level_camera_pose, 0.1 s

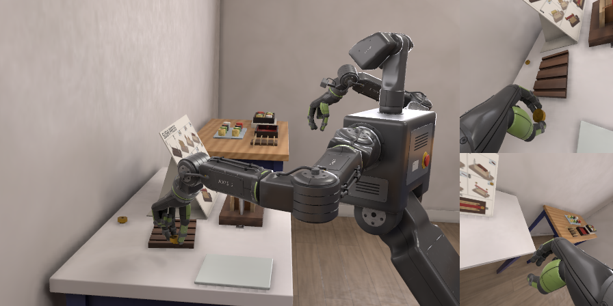R 336 294 1895, -2 100 -2, -63 0 78, 22, tips 15 28 124, 24 65 126, 7 65 125, -10 40 66, -22 39 60. L -124 470 1206, 1 100 0, 64 0 -77, 24, tips 16 -27 124, 24 -66 125, 6 -65 126, -10 -40 60, -21 -41 54. Base. Camera 528, 0 21 98, 100 -2 0
R584573724498600498437500578022t500500500i500500500m500500500r500500500l500500500 L469617551501600500564500423024t500500500i500500500m500500500r500500500l500500500 B500500500

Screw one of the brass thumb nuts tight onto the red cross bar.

L471613565501600500580500440008t500488497i499505499m500507497r500499497l500500498
